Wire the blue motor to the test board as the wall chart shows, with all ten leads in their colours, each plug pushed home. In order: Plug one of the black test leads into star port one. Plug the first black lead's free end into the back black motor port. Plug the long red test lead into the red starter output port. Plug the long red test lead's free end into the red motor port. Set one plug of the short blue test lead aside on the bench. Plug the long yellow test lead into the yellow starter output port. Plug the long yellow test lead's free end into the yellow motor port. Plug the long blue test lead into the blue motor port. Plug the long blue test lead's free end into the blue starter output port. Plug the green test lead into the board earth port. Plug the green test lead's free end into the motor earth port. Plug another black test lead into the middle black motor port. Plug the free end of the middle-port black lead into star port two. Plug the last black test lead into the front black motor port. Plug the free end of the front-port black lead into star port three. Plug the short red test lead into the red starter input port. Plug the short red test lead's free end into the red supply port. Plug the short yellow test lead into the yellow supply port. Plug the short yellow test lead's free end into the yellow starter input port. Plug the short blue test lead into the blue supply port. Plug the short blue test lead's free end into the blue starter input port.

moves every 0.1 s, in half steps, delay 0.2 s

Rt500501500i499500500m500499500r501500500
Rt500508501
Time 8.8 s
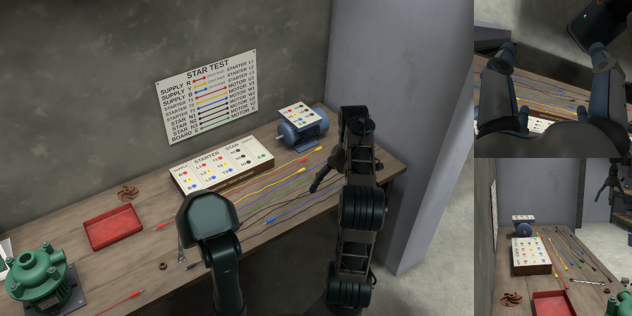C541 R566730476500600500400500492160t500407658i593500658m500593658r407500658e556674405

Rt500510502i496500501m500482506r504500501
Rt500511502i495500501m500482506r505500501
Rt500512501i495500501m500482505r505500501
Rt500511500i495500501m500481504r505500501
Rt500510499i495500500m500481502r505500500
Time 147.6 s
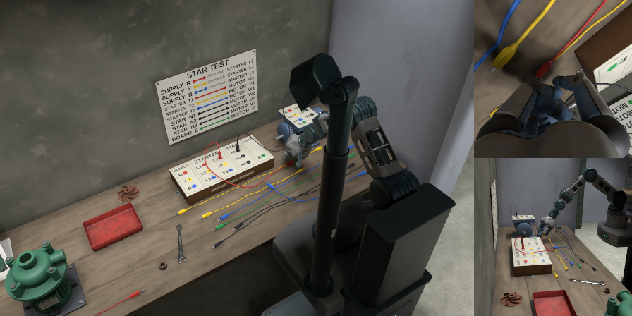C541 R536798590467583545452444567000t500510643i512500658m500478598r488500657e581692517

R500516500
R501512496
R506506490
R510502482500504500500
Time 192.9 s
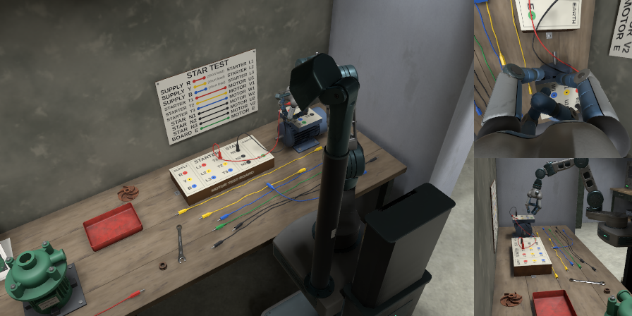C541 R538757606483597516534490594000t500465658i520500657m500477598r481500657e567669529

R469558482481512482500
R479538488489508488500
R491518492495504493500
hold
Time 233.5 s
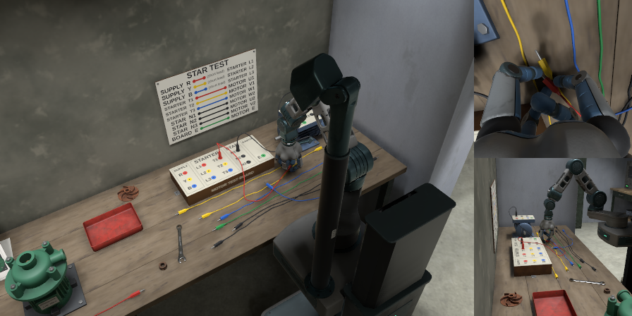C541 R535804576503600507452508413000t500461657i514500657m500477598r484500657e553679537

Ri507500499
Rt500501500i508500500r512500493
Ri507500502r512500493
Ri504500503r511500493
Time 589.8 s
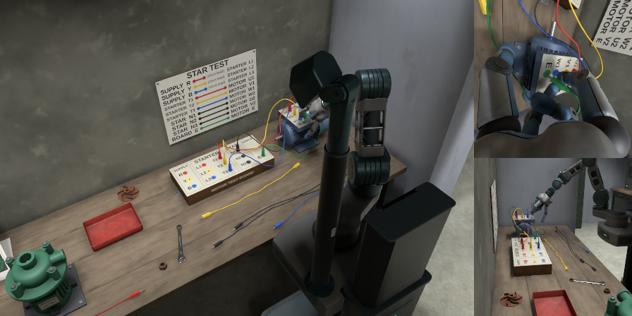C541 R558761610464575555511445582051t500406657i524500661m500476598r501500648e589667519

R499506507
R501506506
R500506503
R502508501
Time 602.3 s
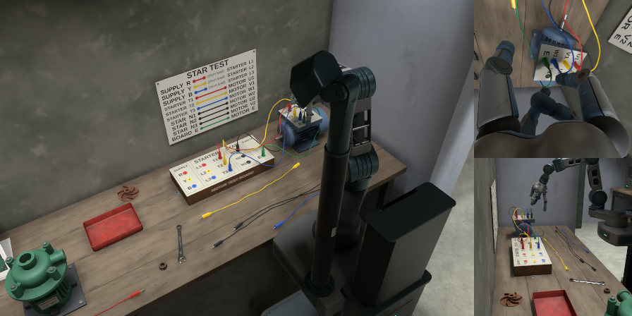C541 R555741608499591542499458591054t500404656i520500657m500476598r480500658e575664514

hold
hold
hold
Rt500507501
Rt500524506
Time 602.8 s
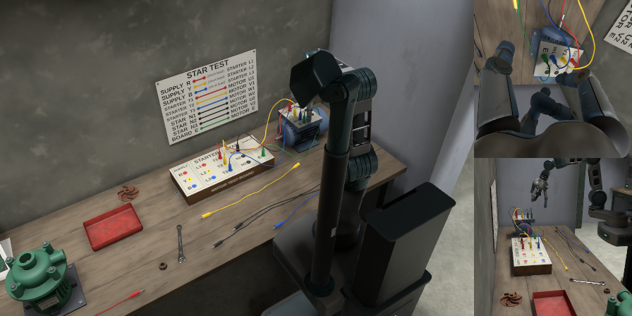C541 R555737607500591542499458591054t500404656i520500657m500476598r480500658e575663512

Rt500532507
Rt500533504
Rt500530500
Rt500522497
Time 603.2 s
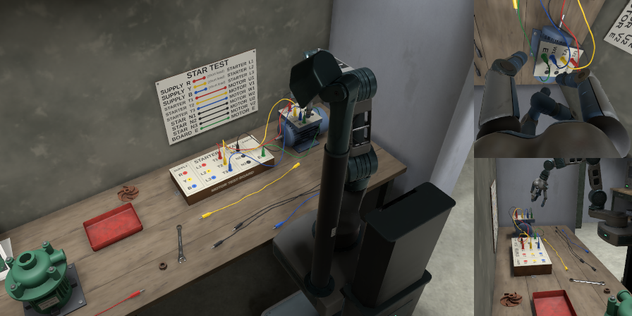C541 R555737607500591542499458591026t500432663i520500657m500476598r480500658e575663512

Rt500517495
Rt500511496
hold
Rt500503499
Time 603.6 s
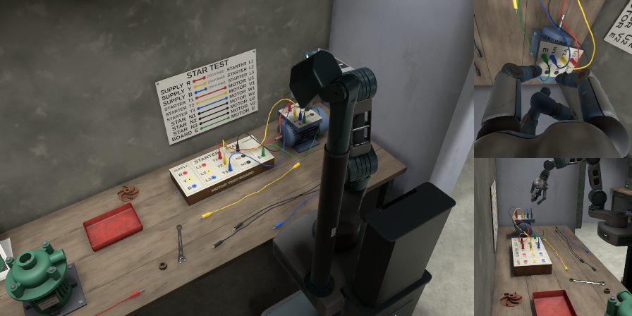C541 R555737607500591542499458591000t500461659i520500657m500476598r480500658e575663512

hold
hold
R510506498498494496500
R519514495498484493500
R532522493495476491500
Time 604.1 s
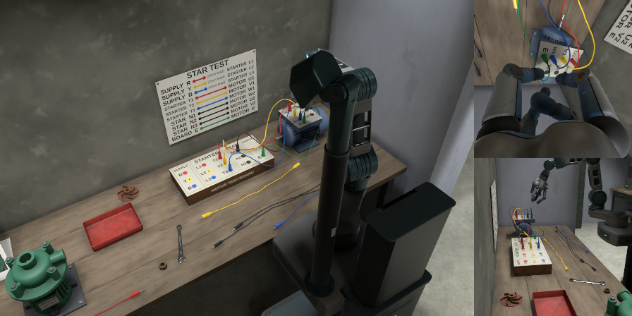C541 R555737607500591542499458591000t500465658i520500657m500476598r480500658e575663512

R540528489493470486500
R543532489492466485500
R543530489492464485500
R543530489492464488500
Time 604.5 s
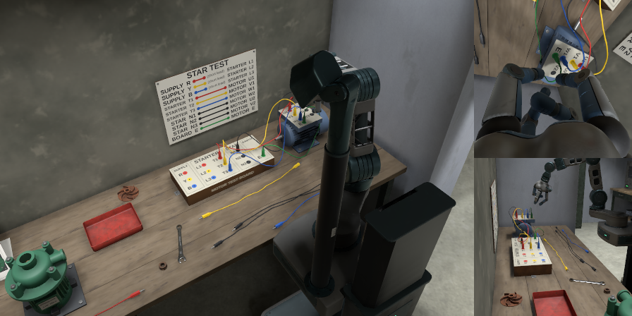C541 R562742605500592538478463590000t500465658i520500657m500476598r480500658e577664513

R543532489492466488500
R543532489492466488500
R542532491492464488500
R543530489493464489500
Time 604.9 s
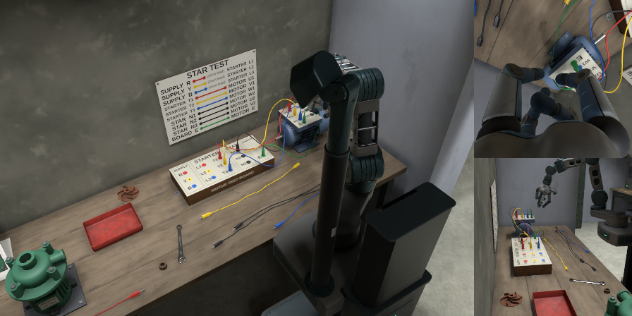C541 R571749603500595532452472583000t500465658i520500657m500476598r480500658e581664514

R543530489493464489500
R543530489493464489500
R545532490492466491500
R543532489492464491500
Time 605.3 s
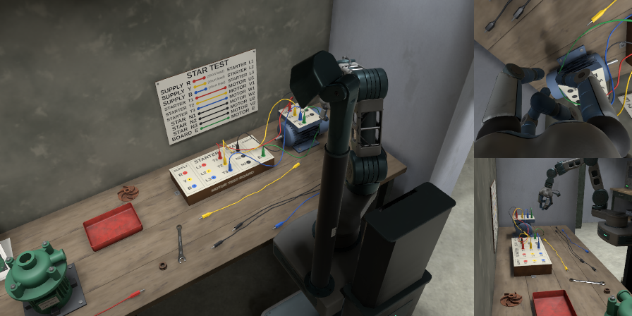C541 R580755600500596527429481568000t500465658i520500657m500476598r480500658e585665516

R543530489492464491500
R540530489492464491500
R543532489492464494500
R543532489492464494500
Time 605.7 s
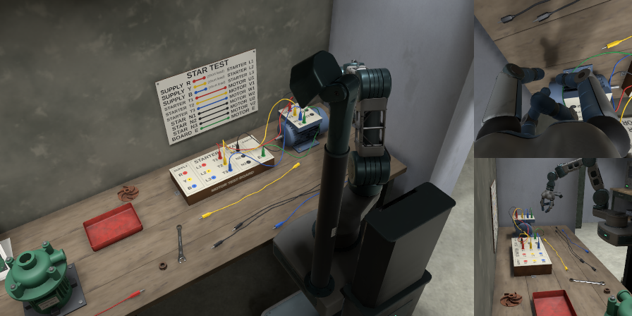C541 R590762598500598521413489547000t500465658i520500657m500476598r480500658e589667519

R543532489492464494500
R540532489492464494500
R542532491492464494500
R542532491494462495500
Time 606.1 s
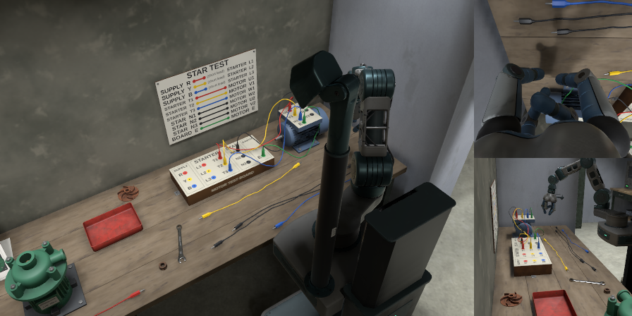C541 R599769596499599515403496522000t500465658i520500657m500476598r480500658e594670522

R542534491494462495500
R540536489494464495500
R537536490493464496500
R537536490493464496500
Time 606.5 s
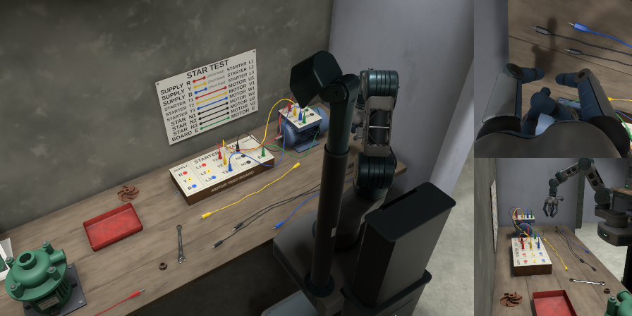C541 R607777593499600510400500494000t500465658i520500657m500476598r480500658e598673526

R536538491493462496500
R538538492494462498500e526528516
R536536491493464499500e527530515
R528528492494472501500
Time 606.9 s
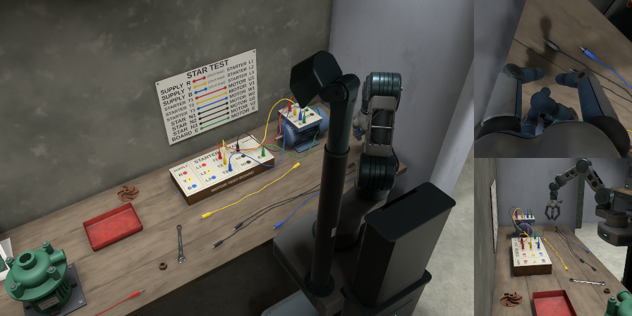C541 R615785591500600504406501467000t500465658i520500657m500476598r480500658e603678530

R517520496496482499500
R507508498498492499500
R501502498
hold
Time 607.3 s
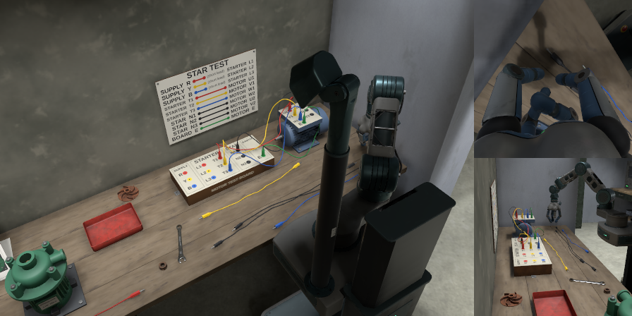C541 R621790590499600499413499450000t500465658i520500657m500476598r480500658e607683533

R500500500
hold
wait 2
R511512491503500497500
R521526481504500493500
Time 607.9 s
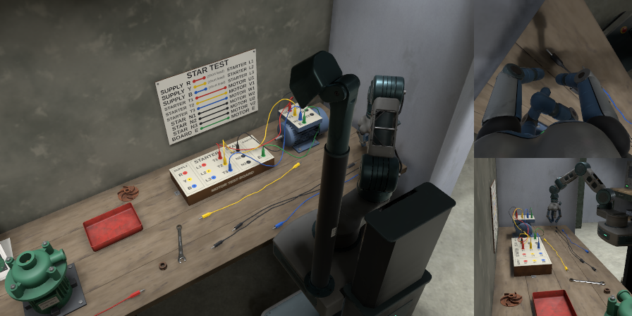C541 R621790590500600500413499450000t500465658i520500657m500476598r480500658e607683533

R529540475505500491500
R528548476506500490500
R520542483
R505530494
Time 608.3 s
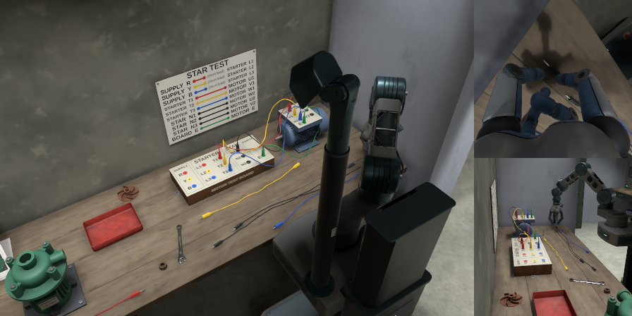C541 R626797586505600502413505450000t500465658i520500657m500476598r480500658e608683532

R498520499
R500514500
R500512500
R500510500
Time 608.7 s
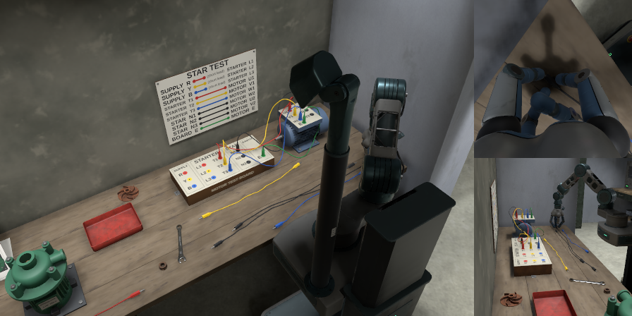C541 R627803584506600504413507451000t500465658i520500657m500476598r480500658e609686534

hold
Rt500499500
hold
Rt500498501
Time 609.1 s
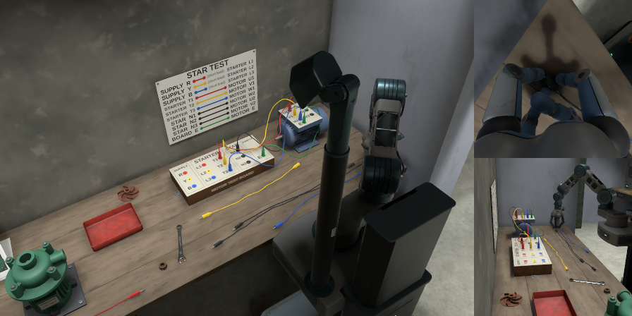C541 R627804584507600504413508451000t500466657i520500657m500476598r480500658e609686534

hold
Rt500498502r501500500
hold
R498504499t500499501i496500500r507500500
Rt500500499r513500495
Rt500501498
Rt500502498i498500501r509500495
Rt500503498i496500501r508500496
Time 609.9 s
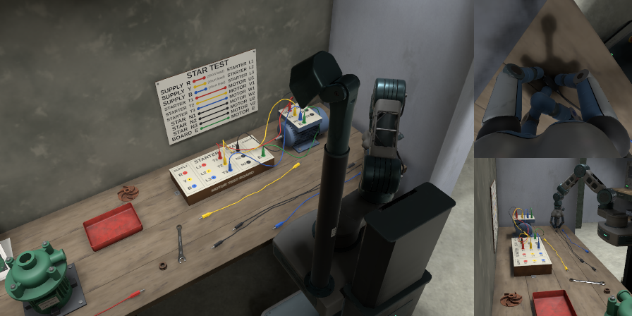C541 R627804584507600504413508451000t500463659i517500657m500476598r486500657e609686534

Rt500503499i495500500
Rt500501501i494500500
Rt500499501i493500498
Rt500498501i493500497
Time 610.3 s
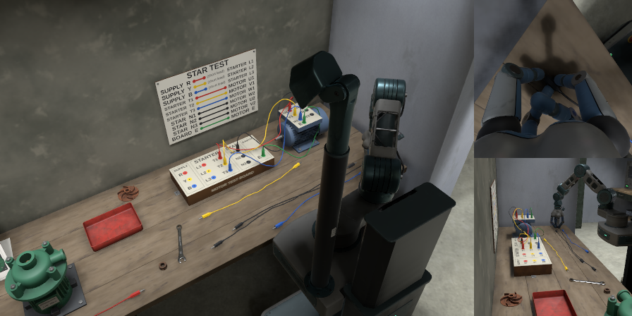C541 R627804584507600504413508451000t500466656i517500659m500476598r489500655e609686534

Ri493500496
Ri496500496
Ri497500497
Ri497500497
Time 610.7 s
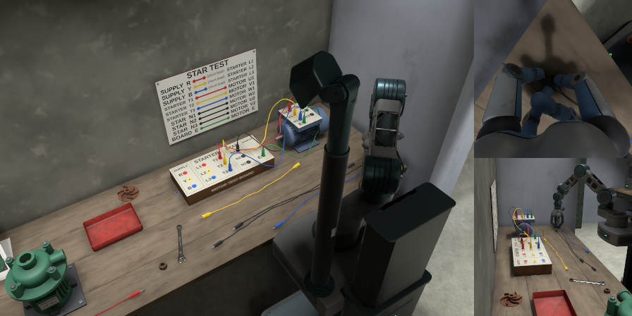C541 R627804584507600503413508451000t500465658i516500659m500476598r489500655e609686534

Rt500500501i495500497
Ri493500497r512500495
Ri492500497r514500493
Ri490500497
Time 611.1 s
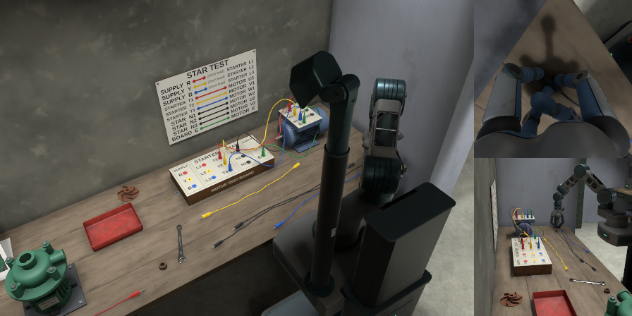C541 R627804584507600504413508451000t500464658i518500657m500476598r490500655e609687534

Rt500501499i490500498
Ri491500498
Ri489500497
Ri488500496
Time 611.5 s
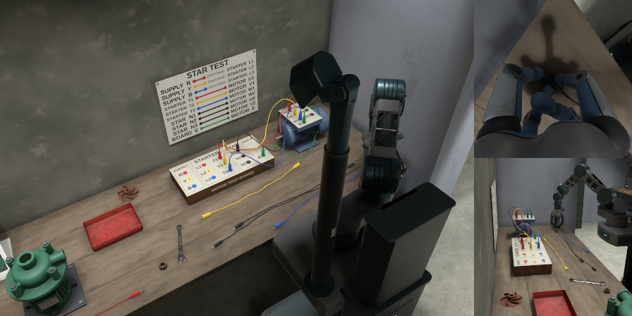C541 R627804585507600504413508451000t500464658i518500658m500476598r491500655e609686534

Rt500499500i497500497
Ri498500497
Ri499500498
Ri495500496
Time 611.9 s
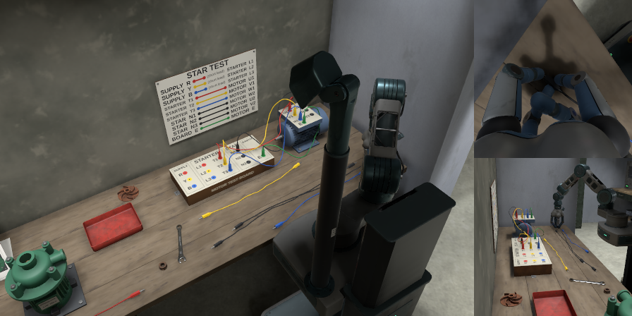C541 R627804585507600504413508451000t500464658i517500659m500476598r491500655e609686534

Ri491500496
Ri487500495
Ri490500497r509500494
Ri491500498r515500490
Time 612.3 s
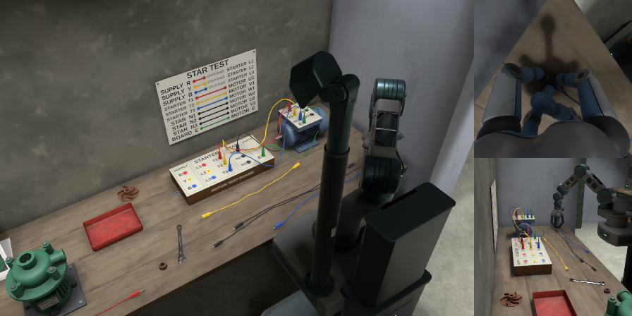C541 R627804585507600504413508451000t500464658i520500658m500476598r493500654e609687534

Ri492500499
hold
Ri490500498
Ri488500496r514500491
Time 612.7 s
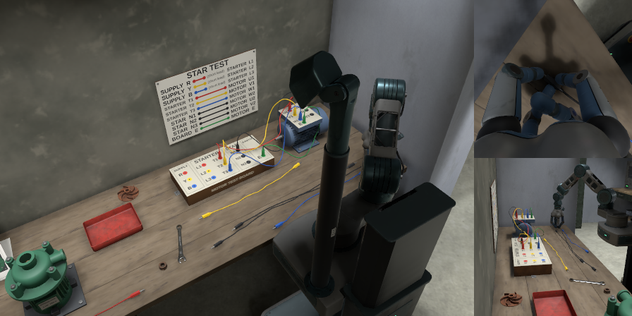C541 R627804585507600504413508451000t500464658i519500659m500476598r494500653e609686534

Ri485500494
Ri484500493
hold
hold
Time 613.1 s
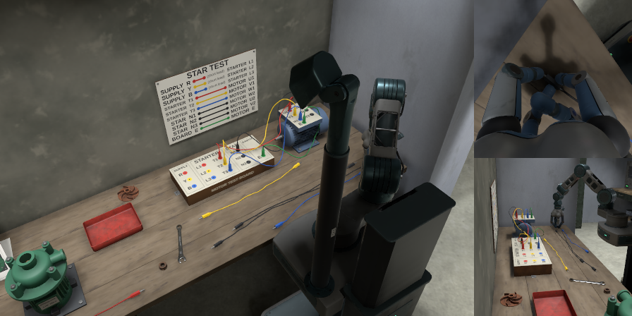C541 R627803585507600504413508451000t500464658i519500660m500476598r494500653e609686534

hold
R500490500
R500472500
R500458500i485500493
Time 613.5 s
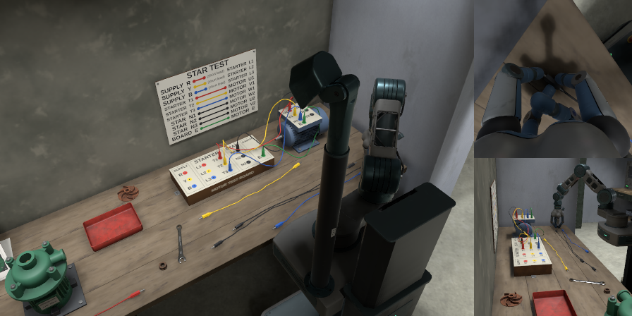C541 R627803584507600504413508451000t500464658i519500660m500476598r494500653e609686534

R498458499502500501500
R500474500
hold
hold
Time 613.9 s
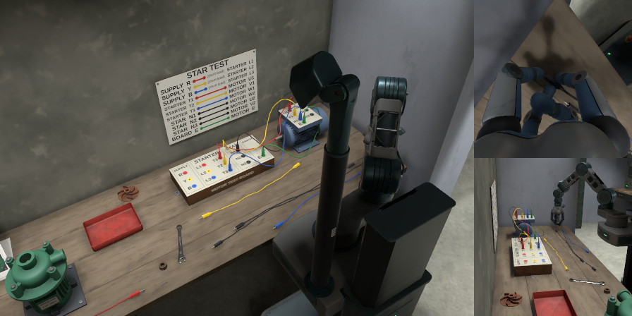C541 R627796584506600504413508451000t500464658i520500660m500476598r495500653e609682531

hold
Rt500512500i495500496r510500492
Rt500512502r515500490
Rt500510503i492500496
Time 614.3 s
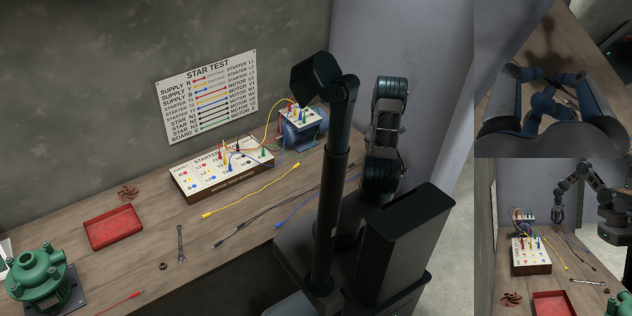C541 R627795584506600504413507451000t500464658i520500660m500476598r495500653e609682530

Rt500510502i485500494r512500492
Rt500513500i483500493
Rt500518495i482500492
Rt500523489
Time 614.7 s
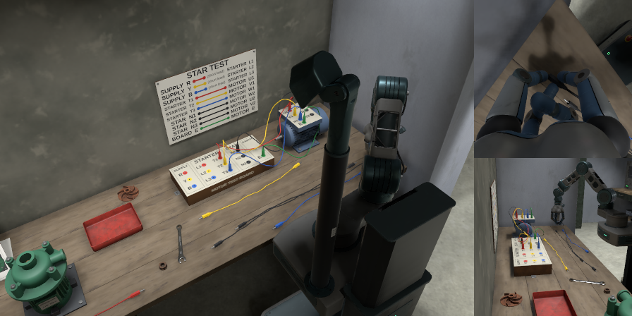C541 R627795585506600504413507451000t500475661i525500661m500476598r501500649e609682530

hold
Rt500497499
hold
hold
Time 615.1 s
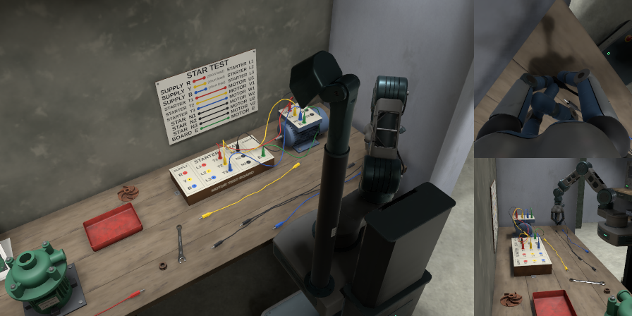C541 R627795585506600504413507451000t500488658i525500661m500476598r503500647e609682530

hold
hold
hold
R500488500502506501500
R500472500505516504500
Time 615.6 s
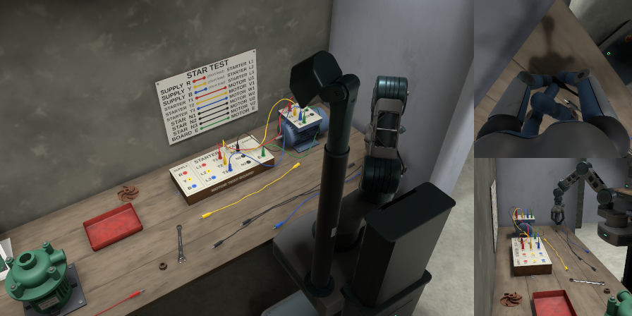C541 R627795585506600504413507451000t500485658i525500661m500476598r503500648e609682530

R497452500506526508500
R492438501508532509500
R486428504508536509500
R482422506508536509500
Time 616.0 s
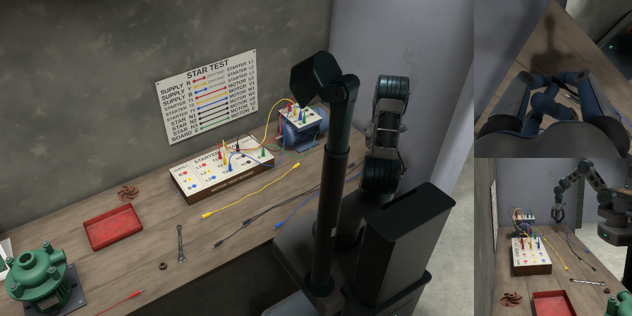C541 R627790585504600507408506461000t500485658i525500661m500476598r503500648e609679527

R480422509507534511500
R477424512507536514500
R472428518507536514500
R468434523505534512500
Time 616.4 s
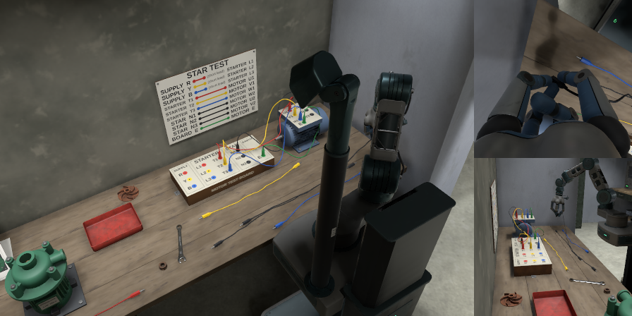C541 R623773586500599512401502486000t500485658i525500661m500476598r503500648e606672518

R463440529504534514500e492494491
R461444535506536515500
R457448539506536515500
R453450544506534515500
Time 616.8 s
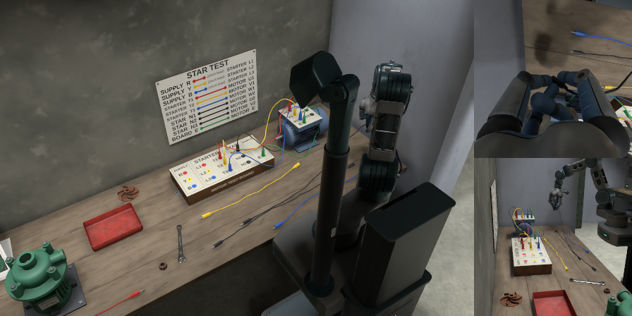C541 R616759591495598518401492512000t500485658i525500661m500476598r503500648e604669514

R450454547504534517500
R452454546504534517500
R450454547503534515500
R449454549503534518500
